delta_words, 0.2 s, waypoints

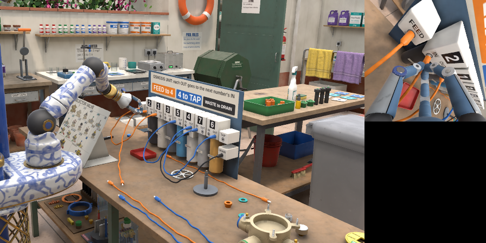R -215 525 2149, 74 56 37, 64 -42 -65, 0, tips 0 -9 147, 3 3 144, -10 5 147. Base. Camera 741, 1 26 97, 100 -4 0

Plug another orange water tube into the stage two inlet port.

R left 1 down 1 near 1 tipaway 0 close 1t500507496i498498499m511495495 B500500500
